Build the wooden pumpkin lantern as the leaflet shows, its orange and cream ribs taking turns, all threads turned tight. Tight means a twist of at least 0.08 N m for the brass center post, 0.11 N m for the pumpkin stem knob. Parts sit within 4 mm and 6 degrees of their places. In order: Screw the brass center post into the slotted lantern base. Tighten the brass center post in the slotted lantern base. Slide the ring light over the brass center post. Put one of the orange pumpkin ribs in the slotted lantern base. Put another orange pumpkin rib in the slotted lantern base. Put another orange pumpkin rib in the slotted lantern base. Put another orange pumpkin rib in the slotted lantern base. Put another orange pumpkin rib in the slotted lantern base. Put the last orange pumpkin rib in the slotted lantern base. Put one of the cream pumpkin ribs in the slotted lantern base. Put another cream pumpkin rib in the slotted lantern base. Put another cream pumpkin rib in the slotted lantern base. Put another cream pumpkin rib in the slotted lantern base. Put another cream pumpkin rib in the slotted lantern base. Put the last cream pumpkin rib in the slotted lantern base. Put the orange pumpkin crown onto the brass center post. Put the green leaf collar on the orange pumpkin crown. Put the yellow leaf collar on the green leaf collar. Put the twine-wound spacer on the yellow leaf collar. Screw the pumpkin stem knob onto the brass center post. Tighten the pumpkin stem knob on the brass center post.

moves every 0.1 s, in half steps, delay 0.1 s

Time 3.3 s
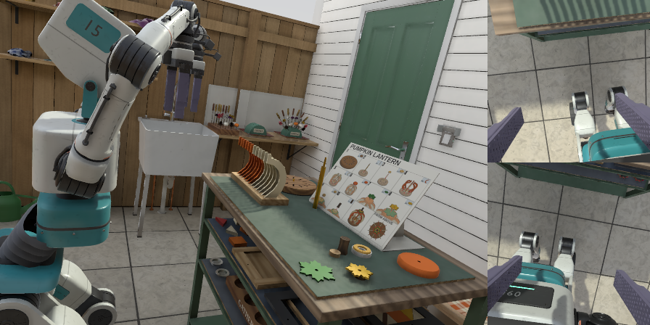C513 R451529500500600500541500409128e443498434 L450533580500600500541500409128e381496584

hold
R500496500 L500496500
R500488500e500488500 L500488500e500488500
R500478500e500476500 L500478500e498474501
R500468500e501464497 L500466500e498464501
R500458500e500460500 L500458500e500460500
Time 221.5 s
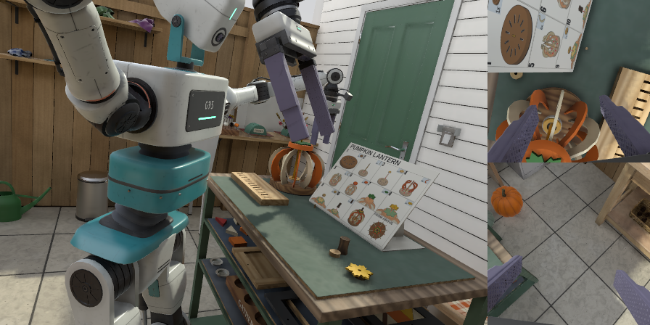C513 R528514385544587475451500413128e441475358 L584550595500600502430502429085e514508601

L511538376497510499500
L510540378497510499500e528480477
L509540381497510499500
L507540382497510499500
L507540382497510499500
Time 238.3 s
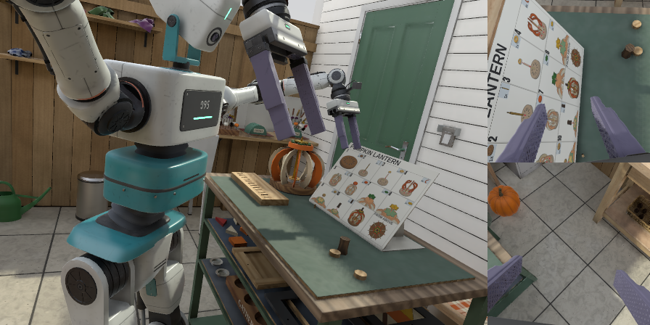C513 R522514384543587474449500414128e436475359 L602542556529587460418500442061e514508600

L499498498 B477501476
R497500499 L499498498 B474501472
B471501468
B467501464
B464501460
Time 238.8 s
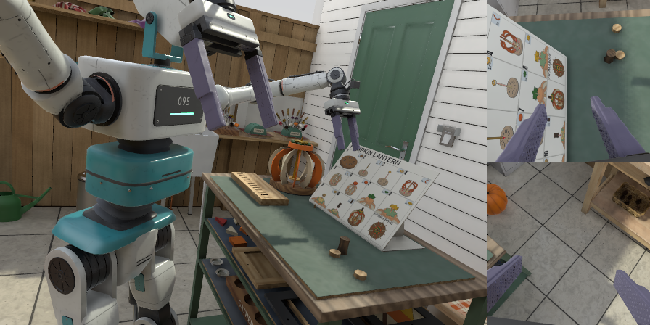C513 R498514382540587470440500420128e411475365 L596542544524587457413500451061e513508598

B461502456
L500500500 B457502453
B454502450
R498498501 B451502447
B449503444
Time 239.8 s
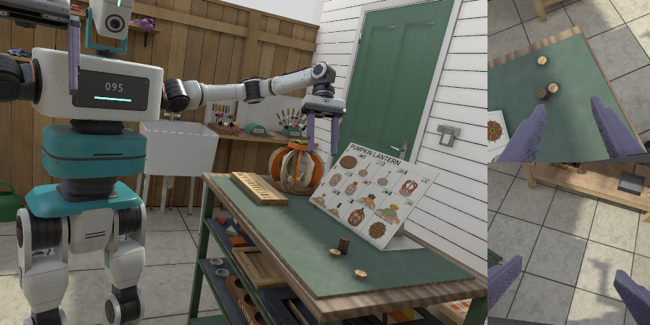C513 R406514396525587456413500451128e323475414 L562542504505587451400501491061e508507588

B434504428
B433505426
B431505425
B430505423
L500500500 B429505422
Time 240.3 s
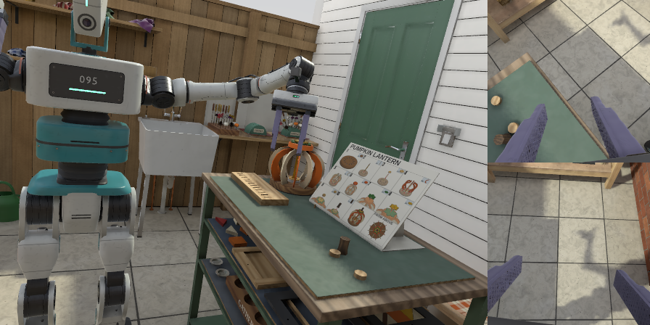C513 R351514427512587451403500477128e276475467 L531542488491587452402500519061e502507583

B428506421
B426506420
R501498502 B426505419
B426505418
B425506418
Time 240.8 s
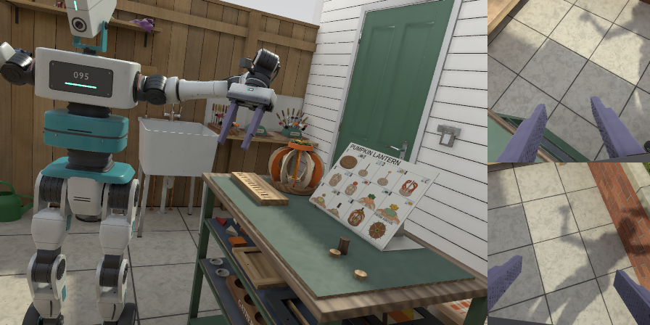C513 R303514477496586450400500508128e244475537 L492542480477587457412500548061e495507579

B425506418
B425506418
B425506418
B426505419
B427505419
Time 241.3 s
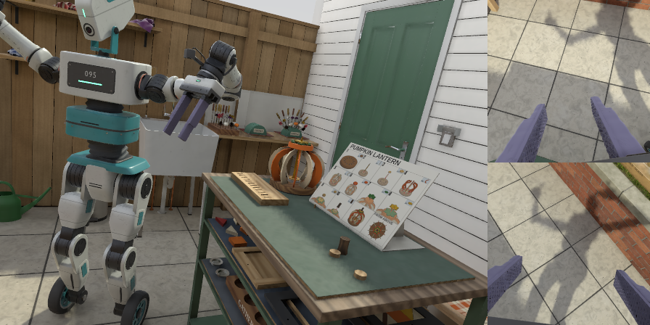C513 R272514541481587454408500538128e235475617 L453542485465587466432500573061e486507578

B428505420
B428505422
B429505423
B431505424
R502500499 B433505426
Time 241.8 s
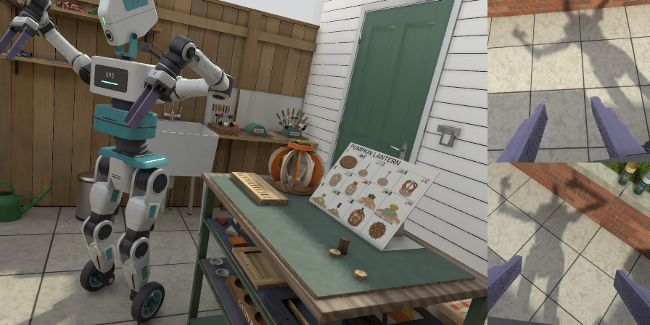C513 R262514608468586461423500564128e250475692 L418542501456587478456501590061e478507580

B434505428
L502500499 B436504430
B439503433
L502500499 B441503435
B443504438
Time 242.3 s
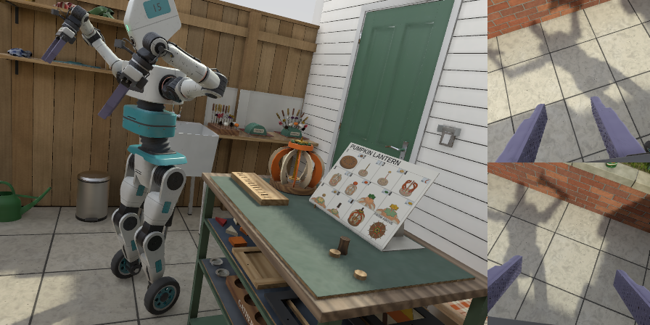C513 R271514668459586471443500582128e282475753 L393542523452587491482501598061e471507583

B445503440
B448503443
R499500498 B451502446
B454502450
B457502453
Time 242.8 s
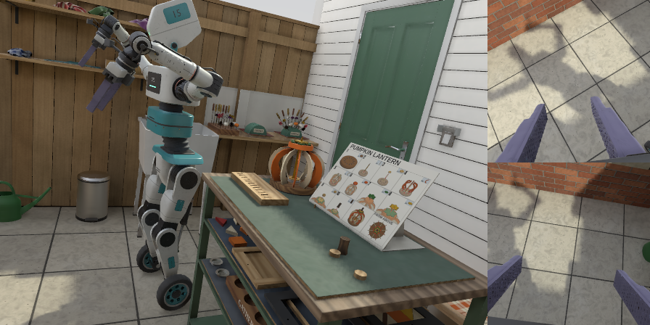C513 R290514714453586481463500593128e321475795 L377542545451587502504501600061e466507588

L502500499 B460502456
B463501460
B467501464
B470501467
L499502498 B474501471
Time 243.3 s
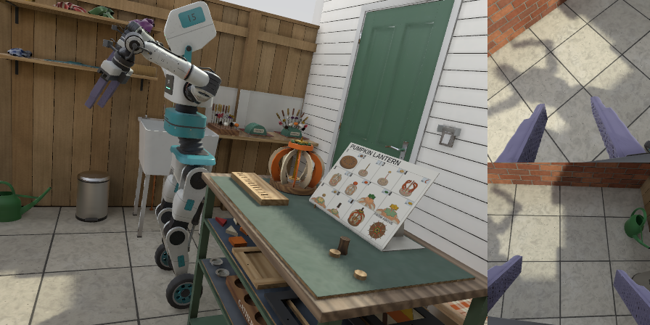C513 R309514743451586489478500598128e354475820 L369542563452587509520501598061e464507591

R499500498 B477500475
B481500479
R499502498 B485500483
L501500497 B488500487
R498500496 B492500492
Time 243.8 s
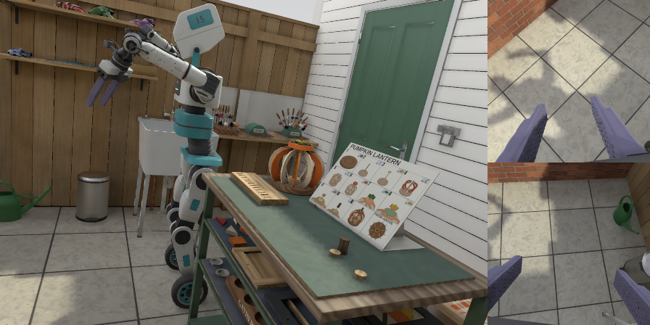C513 R322514757450586493486500599128e374475831 L366542573452587513528501596061e463508593

L502500499 B496500496
B499500500
B500500506
B500500514
B500500522
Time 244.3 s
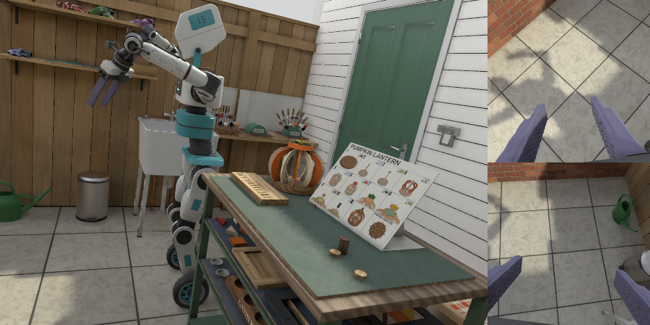C513 R323514757450587493486500599128e377475832 L368542573452587513528501596061e464508594

L502500499 B500500529
R499500498 B500500536
L502500499 B500500543
B500500549
R502500499 B500500555
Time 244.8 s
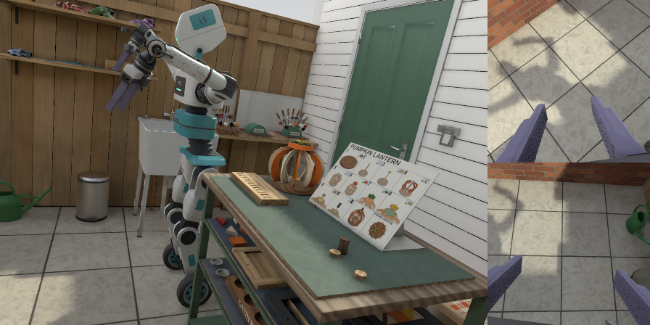C513 R320514740452587487473500596128e365475822 L390542564451587507515501599061e480508597

B500500560
L502500499 B500500565
B500500569
R499500498 B500500573
B500500576
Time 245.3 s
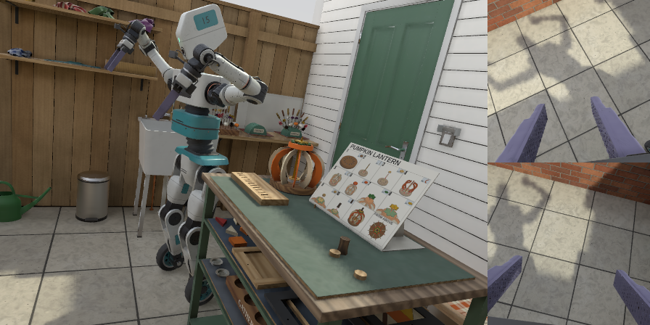C513 R322514708457587475450500587128e346475800 L433542555451587495490501600061e511508608

B500500579
B500500581
B500500582
B500500582
B500500582
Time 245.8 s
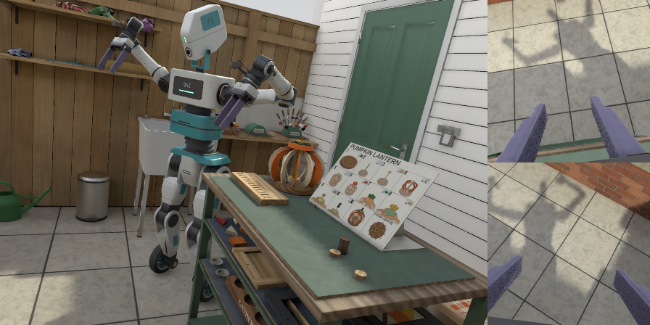C513 R335514671466587463426500568128e330475766 L487542558455587480460500592061e545508633

B500500582
B500500581
B500500578
B500500575
B500500572
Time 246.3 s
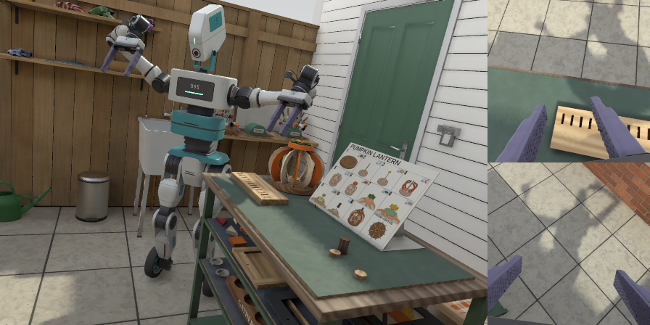C513 R359514639479587455409500542128e325475728 L538542578463587467434500575061e571508667

B500500568
B500500563
B500500558
B500500553
B500500547
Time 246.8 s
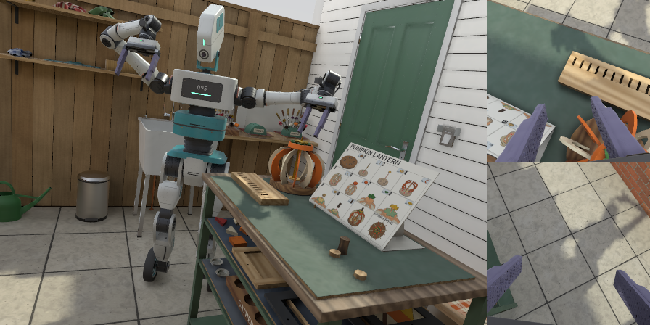C513 R384514620490587451402500519128e330475697 L573542605472587459418501557061e583508700

R499500503 L499500498 B500500540
B500500533
L497500499 B500500526
B500500519
B500500512
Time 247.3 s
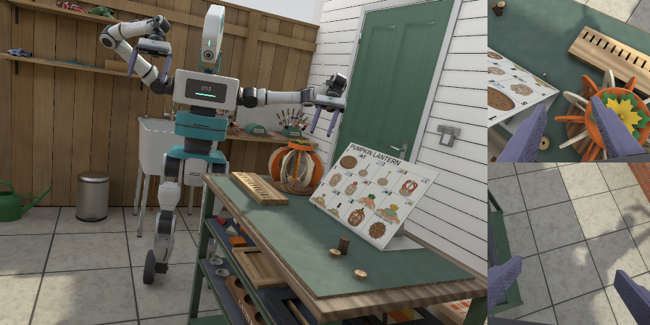C513 R399514613497587450400500505128e336475680 L588542622478587456411501546061e586508720

R497500499 L499500498
hold
hold
hold
hold
L522522500
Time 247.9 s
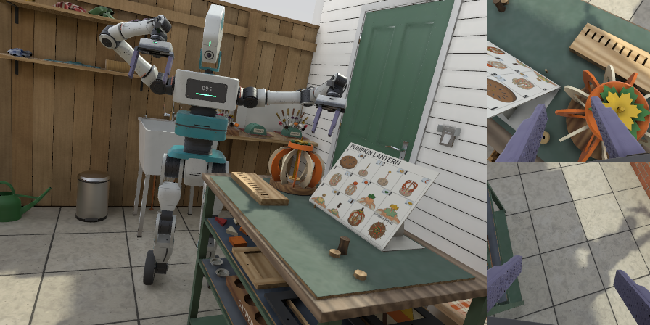C513 R400514612498587450400500504128e337475678 L589542624479587456410501544061e586508723

L547546499
L563564497
L572574497
L572584497
L571592498
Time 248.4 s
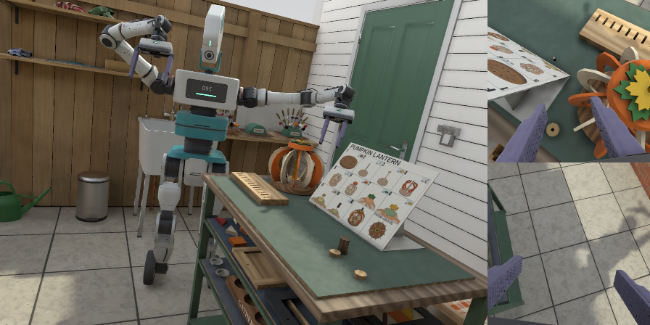C513 R401514612498587450400500504128e337475678 L602555623478587456411500545061e587510721

L564598499499500498500
L553600498
L534598496
L514594493
L495584491
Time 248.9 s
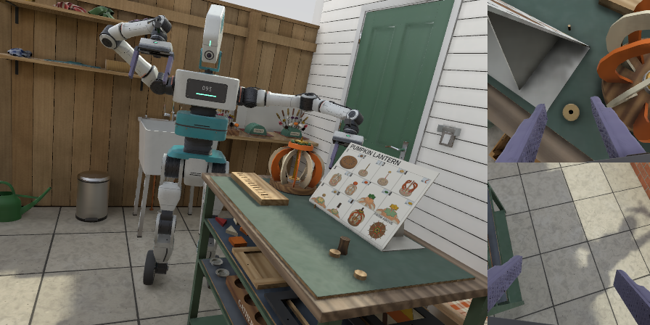C513 R401514612498587450400500504128e337475678 L617582623478587456411500545061e586515711

L484568490500498500500
L487538493
L496512497
hold
hold
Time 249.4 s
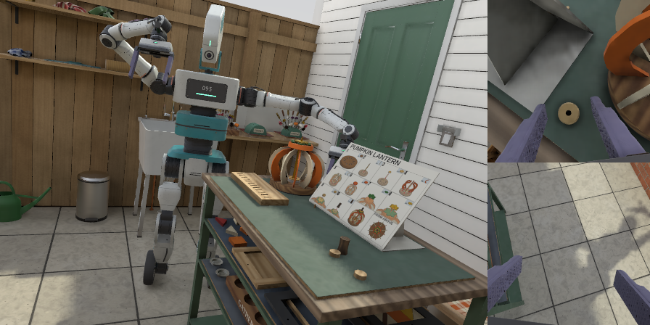C513 R401514612498587450400500504128e337475678 L615596621478587455410500544061e585519709

hold
L500506496
L500514491
L501526493
L501538497
L502540499
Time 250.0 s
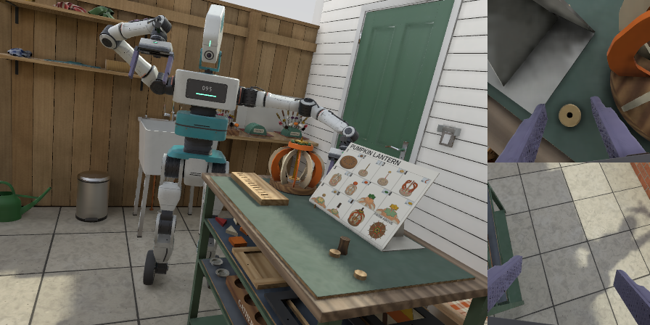C513 R400514612498587450400500504128e337475678 L615599620478587456410500544061e585521706

L500536500
L501524502
L500512500
hold
hold
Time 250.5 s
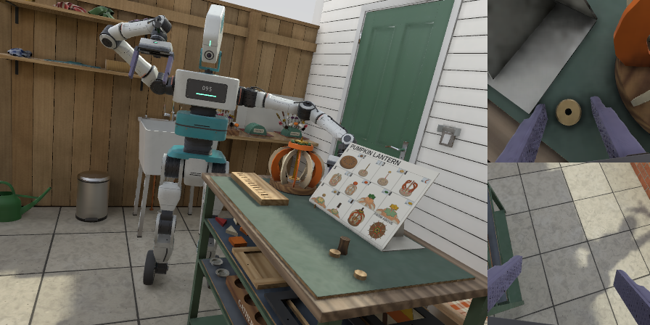C513 R401514612498587450400500504128e337475678 L616607620478587455410500544061e584524704

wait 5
L500500500500500500460
L500500500500500500460
L500500500500500500460
hold
L498500501500500500460
L498500501500500500465
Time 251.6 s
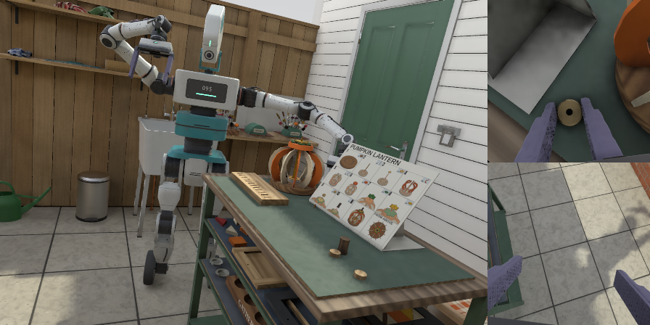C513 R401514612498587450400500504128e337475678 L615607620478587455410500544034e584524704

hold
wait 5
L500484500
L500462500500502500500
L496434496500508500500
L487414493500516500500
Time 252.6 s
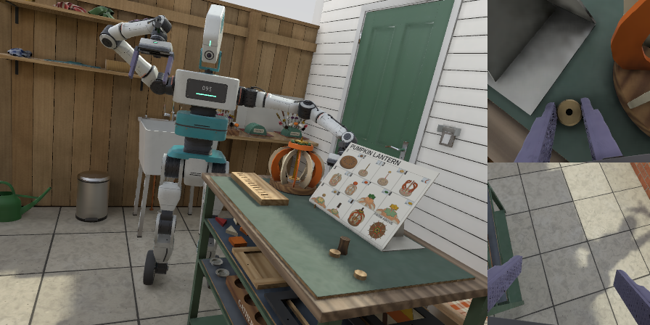C513 R401514612498587450400500504128e337475678 L615603620478587456411500545034e584523705

L477398494502522499500
L467388497500528500500
L453384504501532502500
L441388512501534502500
L431392519500536500500
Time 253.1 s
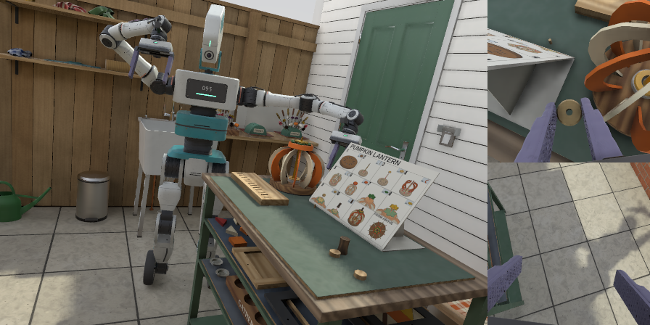C513 R401514612498587450400500504128e337475678 L608575619469587461423501563034e584514706

L425398525500536500500e500466513
L419408530503536501500
L414422534503536501500
L415440536501534502500
L418458537501532502500
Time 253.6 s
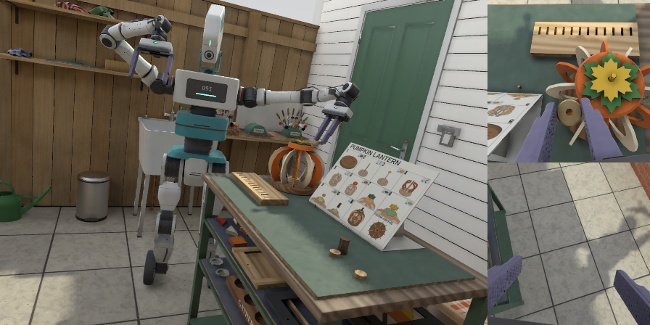C513 R400514612498587450400500504128e337475678 L587549626459588474448501585034e584507710

L425480534501528502500
L439498526501522502500
L465512515502512504500
L489520505
hold
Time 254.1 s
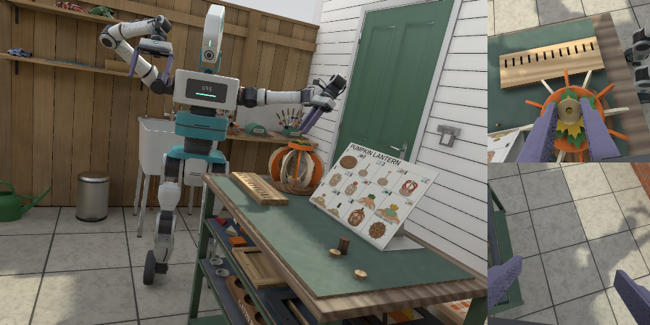C513 R400514612498587450400500504128e337475678 L570544634454588484468500595032e585508714

L500506500
hold
L500500500
hold
L503504501
L505506502
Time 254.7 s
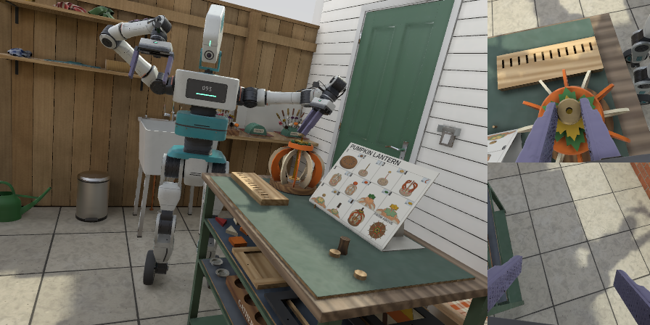C513 R401514612498587450400500504128e337475678 L570546634453587485468500595032e586508714

L505506502
L503506501
L500514500
L500524500
L500532500
